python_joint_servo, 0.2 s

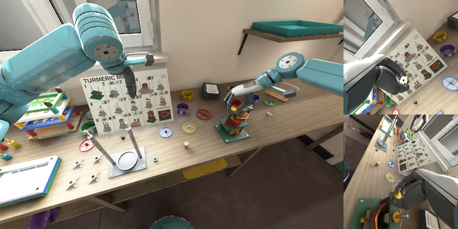R joints 107 54 -102 78 128 -65 -61, 556 -282 176, 0 1 -100, 26 97 1, 21, tips 15 26 124, 24 62 126, 6 62 125. L joints 98 33 -67 111 58 -110 80, 526 147 283, 1 0 -100, -97 -26 -1, 19, tips 15 -28 125, 24 -62 126, 6 -62 126. Torso joints 267. Base. Head 0 45. Camera 166 0 524, 71 0 -71, 0 -100 0
right.servo_j([1.871, 0.946, -1.776, 1.354, 2.230, -1.128, -1.062])
right.gripper.move(0.021)
right.move_thumb(0.015, 0.026, 0.124)
right.move_index(0.024, 0.062, 0.126)
right.move_middle(0.006, 0.062, 0.125)
left.servo_j([1.711, 0.573, -1.163, 1.942, 1.005, -1.916, 1.400])
left.gripper.move(0.019)
left.move_thumb(0.015, -0.028, 0.125)
left.move_index(0.024, -0.062, 0.126)
left.move_middle(0.006, -0.062, 0.126)
torso.move(0.267)
base.move(0.000, 0.000, 0.000)
head.move(0.001, 0.785)

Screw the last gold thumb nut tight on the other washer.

right.servo_j([1.871, 0.947, -1.776, 1.354, 2.229, -1.129, -1.063])
right.gripper.move(0.015)
right.move_thumb(0.016, 0.032, 0.123)
right.move_index(0.023, 0.057, 0.125)
right.move_middle(0.006, 0.061, 0.124)
left.servo_j([1.712, 0.572, -1.163, 1.942, 1.005, -1.917, 1.400])
left.gripper.move(0.004)
left.move_thumb(0.015, -0.035, 0.123)
left.move_index(0.023, -0.059, 0.124)
left.move_middle(0.007, -0.058, 0.124)
